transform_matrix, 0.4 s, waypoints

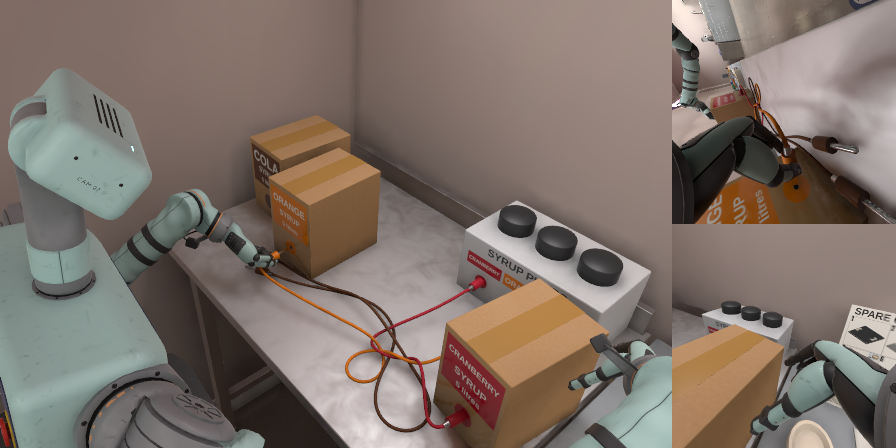R 610 -391 209, -4 59 -81, 100 6 -1, 54, tips 13 -5 105, 13 85 105, 6 37 62. L 454 245 52, 80 3 -60, 5 99 12, 5, tips 14 -28 104, 13 -53 106, 5 -38 53. Base. Camera 28 -587 828, 47 65 -60, 81 -59 0
right matrix: -0.042 0.998 -0.038 0.610 0.807 0.056 0.588 -0.391 0.589 -0.006 -0.808 0.209; gripper: 0.054; thumb: 0.013 -0.005 0.105; index: 0.013 0.085 0.105; middle: 0.006 0.037 0.062
left matrix: -0.596 0.052 0.801 0.454 0.128 0.991 0.031 0.245 -0.793 0.121 -0.597 0.052; gripper: 0.005; thumb: 0.014 -0.028 0.104; index: 0.013 -0.053 0.106; middle: 0.005 -0.038 0.053
base: 0.000 0.000 0.000

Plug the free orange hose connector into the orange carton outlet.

right matrix: -0.042 0.998 -0.038 0.610 0.807 0.057 0.588 -0.391 0.589 -0.006 -0.808 0.209; gripper: 0.053
left matrix: -0.593 0.058 0.803 0.465 0.132 0.991 0.025 0.246 -0.794 0.121 -0.596 0.053; gripper: 0.000; thumb: 0.014 -0.043 0.099; index: 0.016 -0.034 0.099
